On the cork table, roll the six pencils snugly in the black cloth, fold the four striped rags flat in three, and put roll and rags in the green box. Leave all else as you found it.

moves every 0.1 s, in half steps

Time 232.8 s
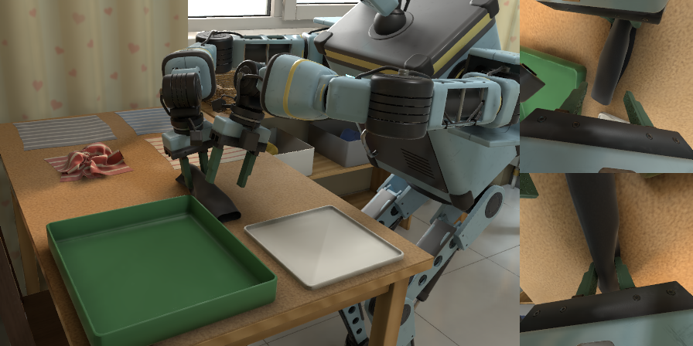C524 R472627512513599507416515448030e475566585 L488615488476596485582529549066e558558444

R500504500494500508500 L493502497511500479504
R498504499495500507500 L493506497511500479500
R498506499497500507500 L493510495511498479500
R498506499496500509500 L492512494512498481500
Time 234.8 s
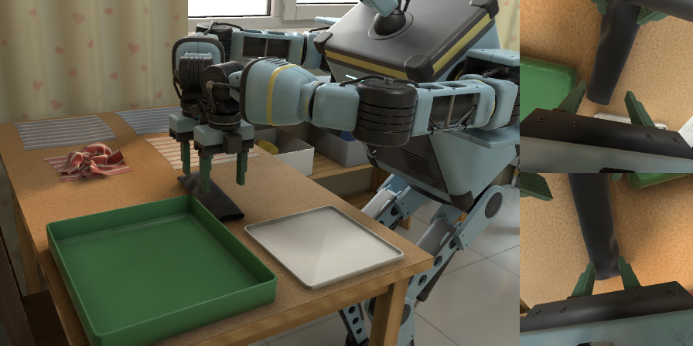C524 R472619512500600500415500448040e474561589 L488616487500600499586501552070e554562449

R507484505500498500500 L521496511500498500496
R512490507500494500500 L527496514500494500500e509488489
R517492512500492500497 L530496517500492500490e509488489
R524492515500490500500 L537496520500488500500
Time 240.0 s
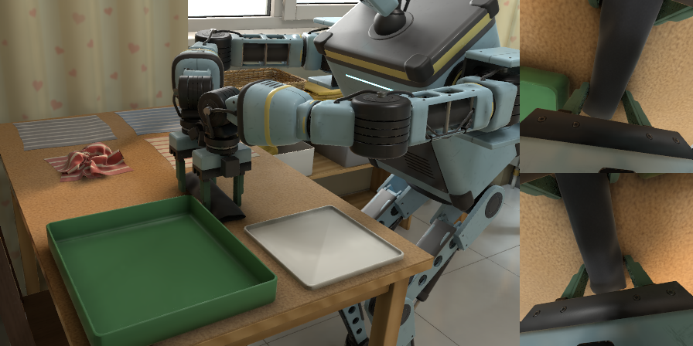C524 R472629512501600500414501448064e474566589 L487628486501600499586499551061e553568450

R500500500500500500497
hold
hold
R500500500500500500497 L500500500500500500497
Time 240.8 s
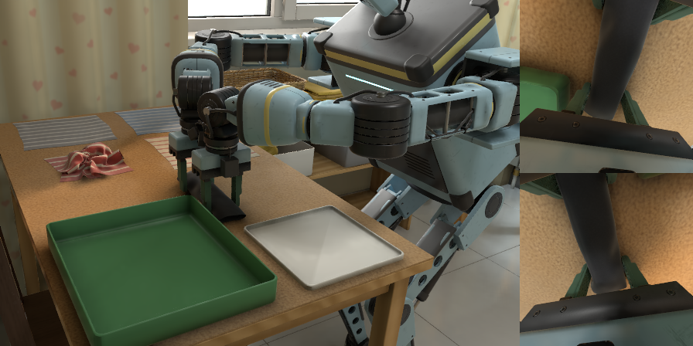C524 R472629512501600500414501448052e474566589 L487628486501600499586499551055e553568450

hold
R500500500500500500497 L500500500500500500497
R498500499
R496500498500500500497 L498500499500500500497
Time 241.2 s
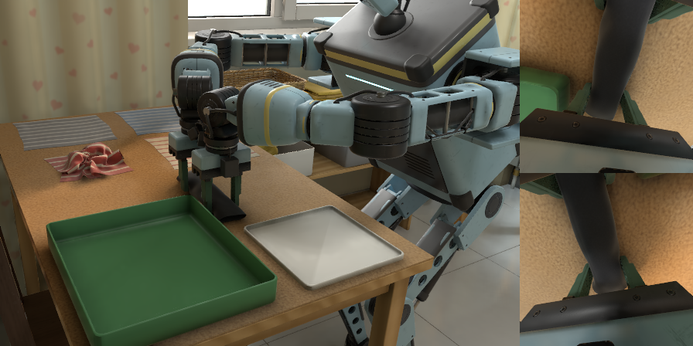C524 R472629512501600500414501448046e474566589 L487628486501600499586499551049e553568450

R496500498 L496500498
R497500497500500500497 L495500498500500500497
R495500496 L495500498
R495500498501500498497 L495500498500500500497
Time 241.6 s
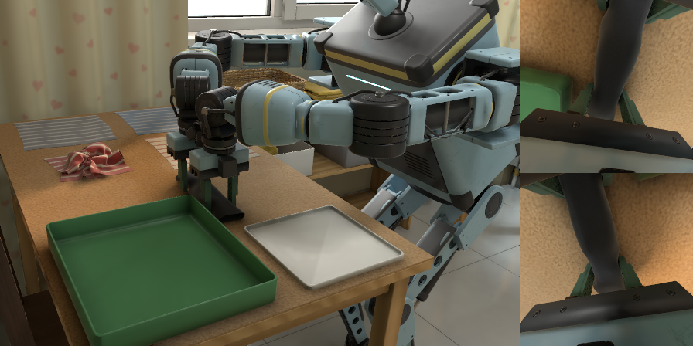C524 R471629511502600500414502448040e474566588 L486628486501600499586499551043e553568451

R495500498 L495500498
R495500496500500500497 L495500496501500498497
R495500496 L495500496
R496500498500500500497 L495500496500500500497
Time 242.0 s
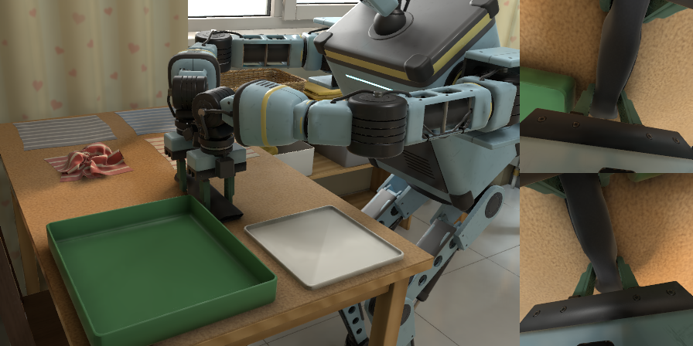C524 R470629511502600501414502448037e474566587 L485628485502600500586498551041e552568451

R496500498
R496500498500500500497 L496500498500498500497
hold
R500500500500500500497 L500500500500500500497
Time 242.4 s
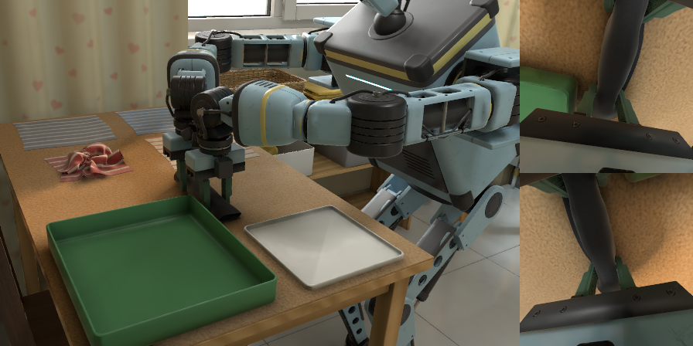C524 R469629510502600501414502448030e474566587 L484628485502600500585498552032e552568452

R500500500
R500500500500500500497 L500500500500500500497
R498500499 L498500499
L498502499500500500497
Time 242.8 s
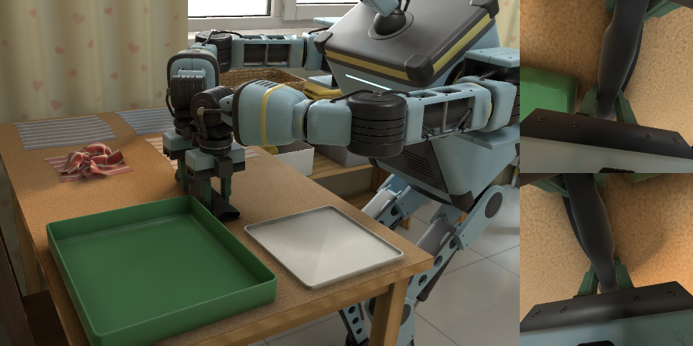C524 R469629510502600501414502448027e474566587 L484628485502600500585498552029e552568452

hold
hold
hold
hold
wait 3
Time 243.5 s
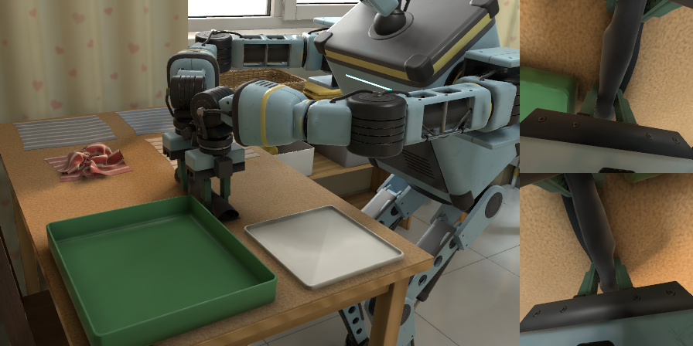C524 R469629510502600501414502448027e474566587 L484628485502600500585499552029e552568452

hold
R500504500498500505500 L500504500498500505500
R500506500495500511500 L500504500493500510500
R500504500496500509500 L500504500494500508500
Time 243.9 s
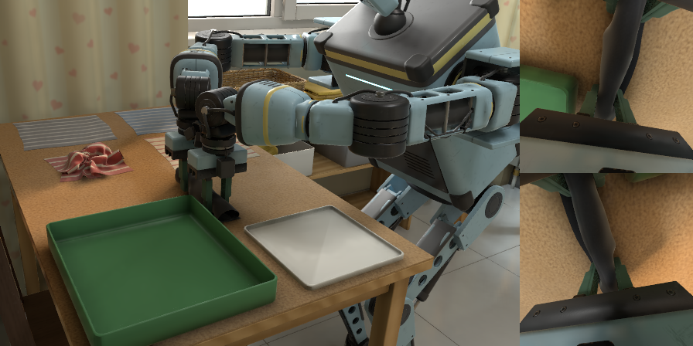C524 R469630510497600498414497448027e474566588 L484628485497600497585504552029e553568451

R498502499495500507500 L500504500498500505500
R498502499 L500502500498502504500
L500502500
hold
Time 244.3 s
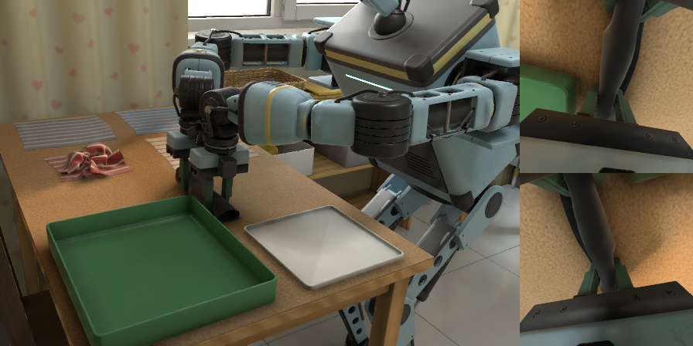C524 R469630510495600497415494448027e474566589 L484628485495600496586507551029e553567450

hold
R502504501 L502504501
R504504502 L504502502
R508502506 L509502504
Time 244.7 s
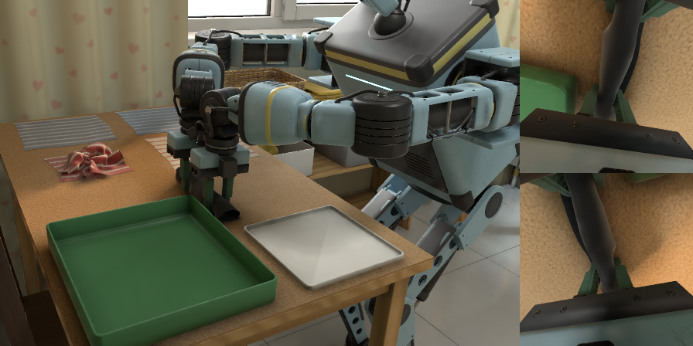C524 R470630510495600497415494448027e474566589 L484628485495600496585507551029e554567449

R512504507 L514504508
R516504509 L517504512
R519504512 L519502512
R522504514 L522504514
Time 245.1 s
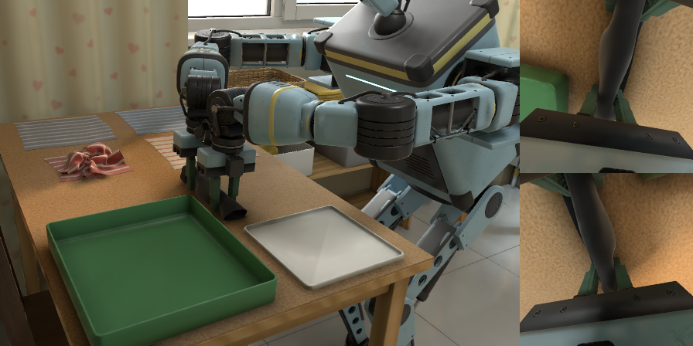C524 R473630513495600496415494448027e474566591 L488629487495600496586507551029e555568448

R524504515 L524502515
R524504515 L524502515
R526504516 L524504515
R526504516 L524504515
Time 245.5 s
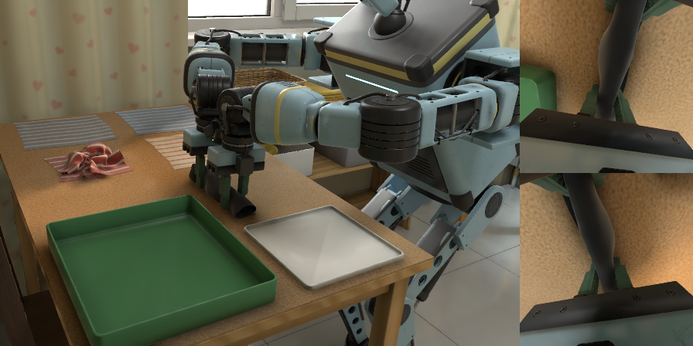C524 R478630516495600496415494448026e473566594 L493629490495600496586507551028e556568446

R495500498500500500500 L495500498500500500500
hold
hold
hold
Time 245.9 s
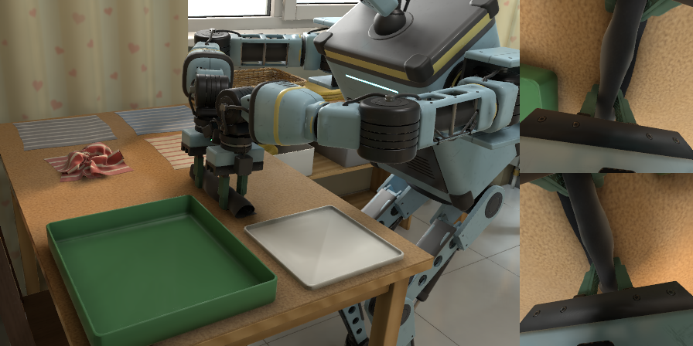C524 R477630515495600497415494448027e473567594 L492629489495600496585507552028e556568446

hold
hold
R498500499498500504500 L500500500498500504500
R500500500496500505504 L500500500498500505503
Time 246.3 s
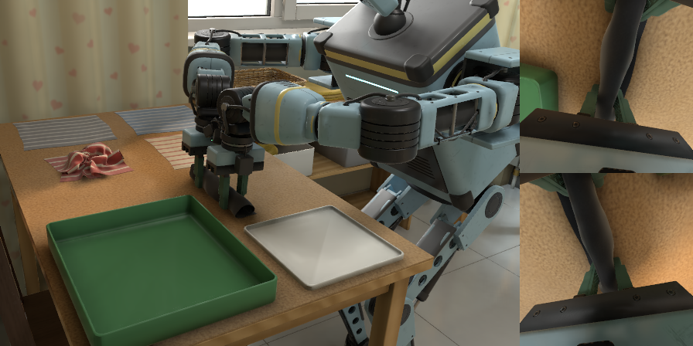C524 R477629515494600496415492448027e473566594 L492628489493600495585508551028e556568446

hold
R500502500499500502508 L500502500499500502509
R504502502 L504502502
R505502502500500500509 L505502502498500499509
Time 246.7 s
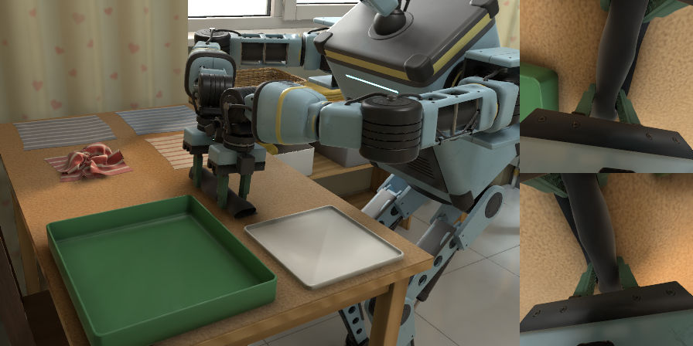C524 R477629515492600495415491448043e473566595 L492628490492600495585510551044e557568445

R507502503501500498500 L505502502
R507502503501500498510 L507502505501500498509
R507502503 L507502505
R507502505501500498508 L507502503501500498509
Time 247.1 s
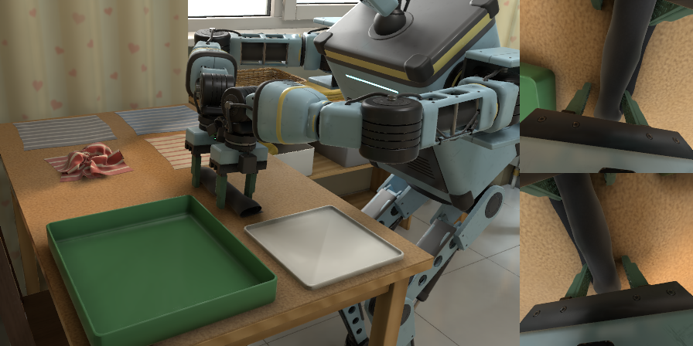C524 R478629516493600495415492448061e473566595 L493628490493600495585509552062e557568445

R508502506 L507502503
R507502505500500500507 L507502503501500498506
R507502503502500501500 L507502503
L507502503500500500503
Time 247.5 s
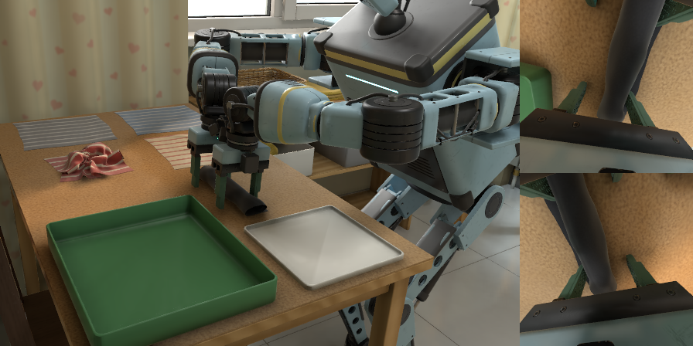C524 R480629516494600496415493448070e473566595 L495628491494600495585508552072e557568445

R504502502501500498500
R504502502 L502502501
hold
R500502500500500500503
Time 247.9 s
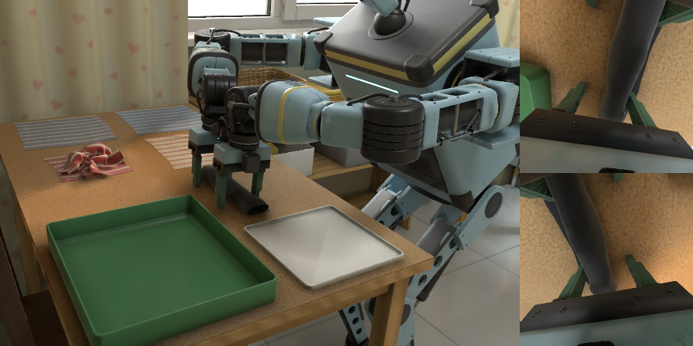C524 R480629517495600496415493448070e473566595 L495628491493600495585508552072e557568445

hold
hold
hold
hold
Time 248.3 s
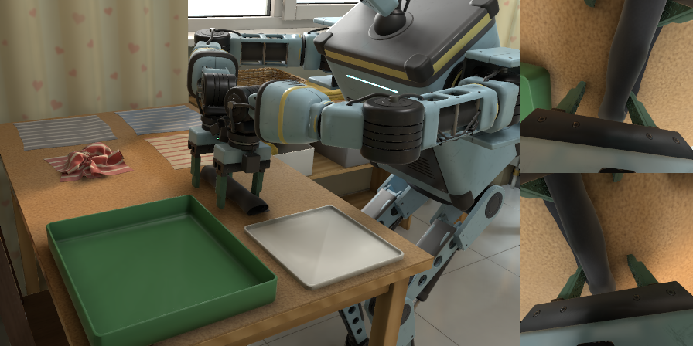C524 R480629517495600496415494448072e473566595 L495628491493600495585508552072e557568445

hold
R500500500499500502500 L500500500
R500496500 L500496500
R498494499 L498494499
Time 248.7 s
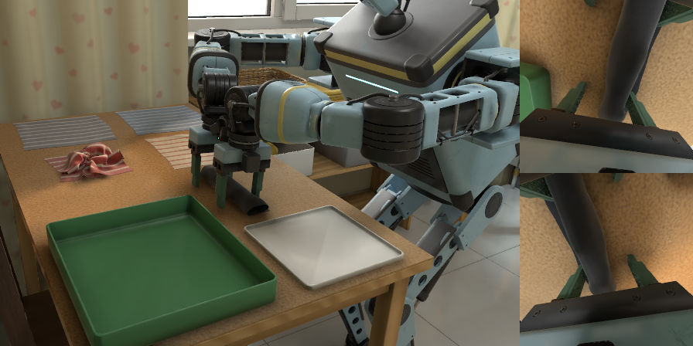C524 R480629517494600496415493448073e473566595 L495628491494600495585508552073e557568445

R496492498499500502497 L496492498499500502500
R495492498498500504500 L495492498
R495492496 L495492496498500504497
R493492495497500501500 L493494495
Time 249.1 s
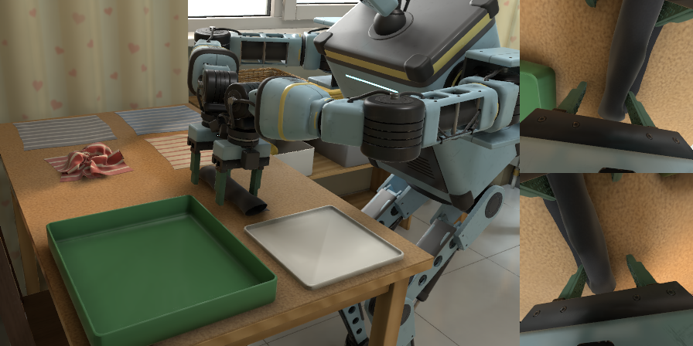C524 R479627516492600495415491449070e473565595 L494626491492599494585510551070e557567445

R493492495497500503500 L493494495498500504500
R493494497 L493496497
R493496497499500502495 L493496497497500503496
R493496497498500504500 L493496497
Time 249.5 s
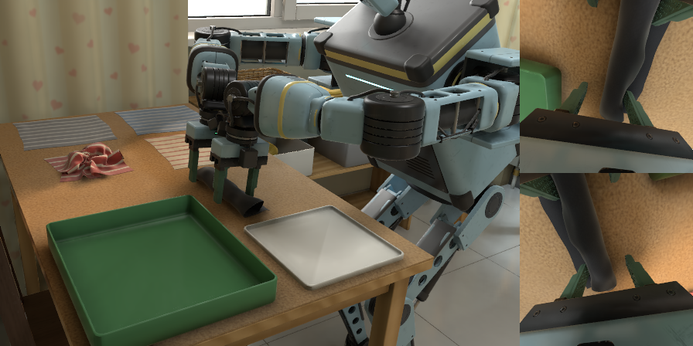C524 R477626515491599494415489449065e473565596 L492625490490599493585513551066e557566445

R495498496498500504497 L495496498499500502497
R495498496 L495498496498500504500
R493498495498500504497 L493498495
R491498496 L492498494498500504500
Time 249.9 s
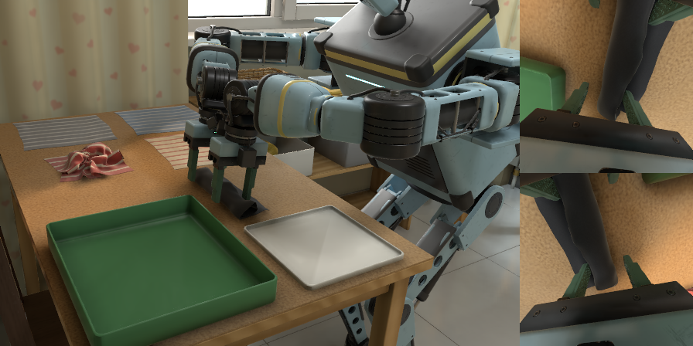C524 R476625514488599493415486449060e473565595 L491625489488599492585514551063e557566445

R491500496498500504497e500492500 L491498496498500505495
R492500494496500505500 L492500494496500505500e500492500
R492500494496500505496 L492500494496500505496e499490502
R493500497498500505500 L493498497
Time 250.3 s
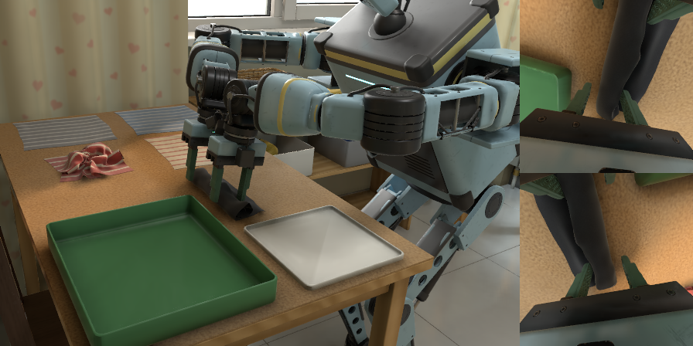C524 R475625513486598490416483449053e473564595 L490624488485598489584519551054e557564445

R495500498498500504491 L495500498499500502491
R501494498 L500496500
R504488502500500500489 L504488502500500500489
R507484505 L507484503
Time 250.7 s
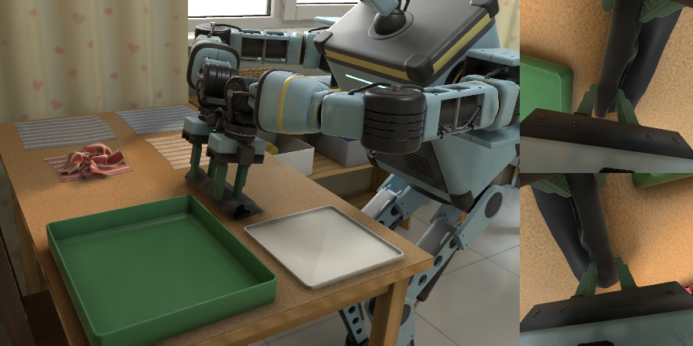C524 R475623513484598490416481449033e473563596 L490622488484598489584520551034e557564445

R510486507501500498491 L510486507501500498491
R518492510 L517492512
R524498515501500498490 L524498515501500498490
R529502519 L530500517
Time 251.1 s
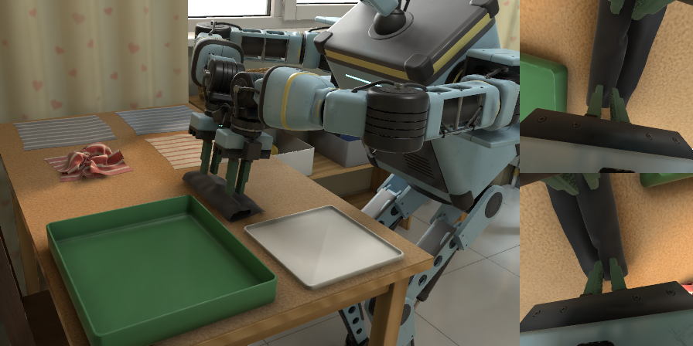C524 R479622516485598490416482449014e473562597 L494621491485598490584518551015e558563444

R534504522501500498494 L534502522501500498494
R536504522 L536502522
R535502520501500498500 L535502520503500499500
R528502516 L528502516e504496495
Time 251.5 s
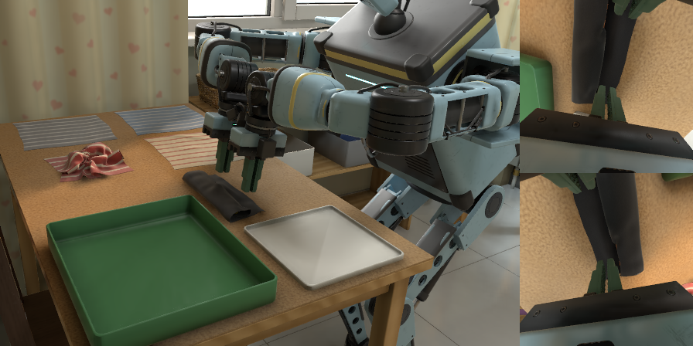C524 R485622520486599490416483449006e473563600 L500621495485598490584518551007e559563443

R519502511503500499500 L519502511501500498500
L508502506
R502500501501500498504 L502500501500500500504
R500500500500500500504 L500500500500500500504
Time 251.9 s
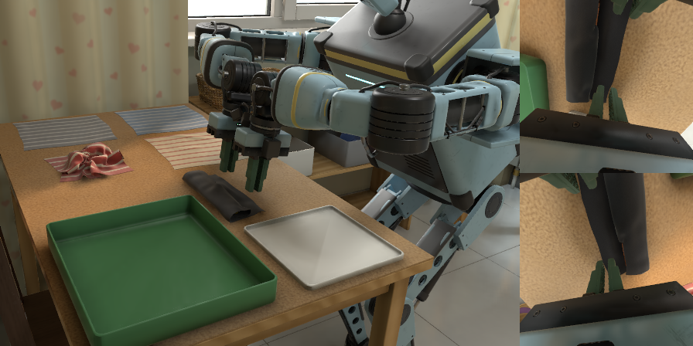C524 R488623522487599491416484449010e473563600 L503622496486599491584517551011e559563442

L500500500500500500497
R500500500500500500497
hold
hold
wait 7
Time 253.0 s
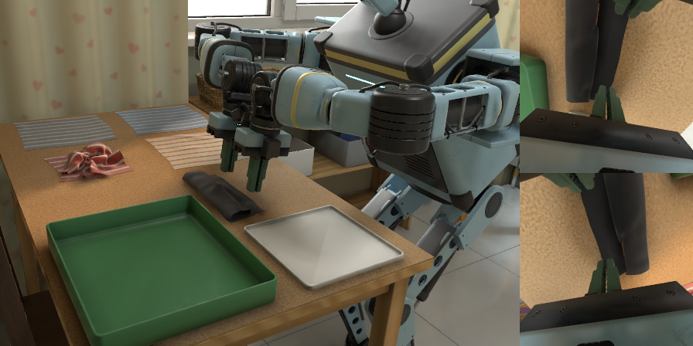C524 R488623522487599491416484449004e473563600 L503622496486599491584517551005e559563442

R496508498503500493506 L496508498505500493506
R492516494508500486510 L493516497508500486509
R490520493509500484500 L493520497509500484500
R493518495507500488500e500504489 L495518498507500488500
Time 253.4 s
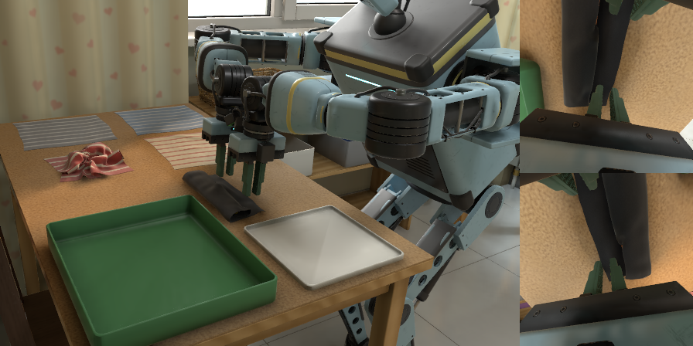C524 R487625521493600495415491448014e473565598 L502624496492600494585510551014e558565443

R496516498506500492500 L497516497506500492500
R498514499502500495500 L499514497503500493500
R498514499502500496500 L498512499
R498510499502500496504 L499510502501500498504
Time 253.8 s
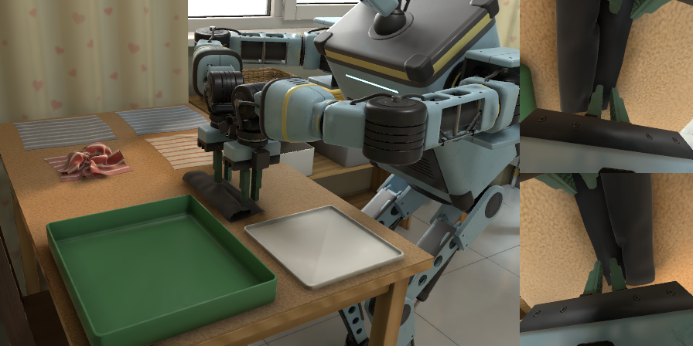C524 R486629520499600499414499448014e473566597 L501627495499600498586502552014e558568444

R498504499 L498506499
R496502498500500500505 L497502497500500500506
R495500498 L495500498
R495500496500500500506 L495500498500500500505
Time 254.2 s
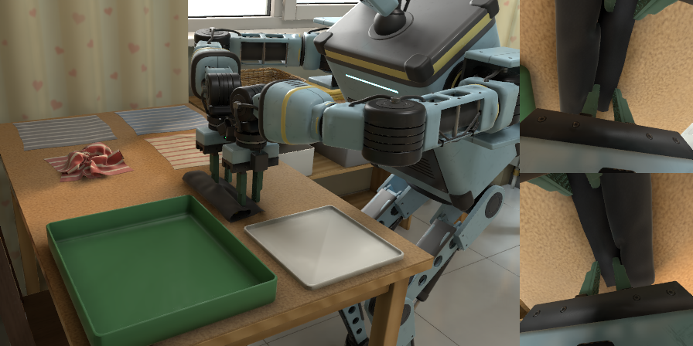C524 R485629520500600499414500448023e473566597 L501628495499600498586501552024e558568444

R495500496 L495500496
R495500498 L495500496500500500503
R496500498
R496500498 L498500499
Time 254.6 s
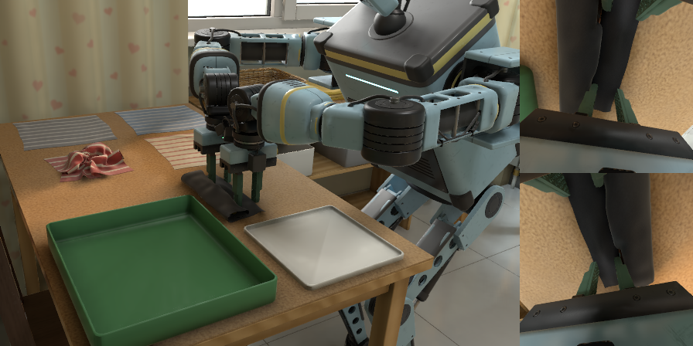C524 R484629519500600499414500448029e473566596 L500628494499600498586501552032e557568444

L498500499
R500500500500500500503
hold
hold
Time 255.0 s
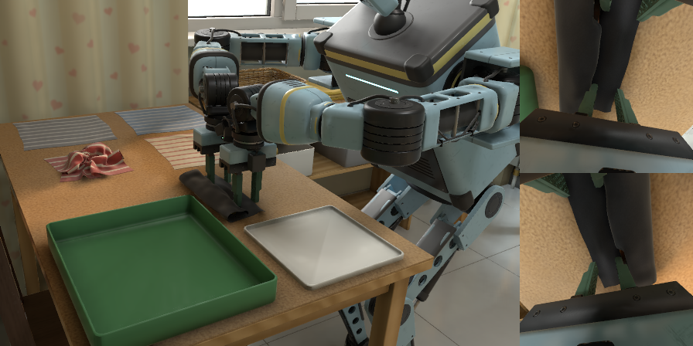C524 R484629519500600499414500448032e473566596 L499628494499600498586501552032e557568445

hold
hold
hold
R500504500 L500504500
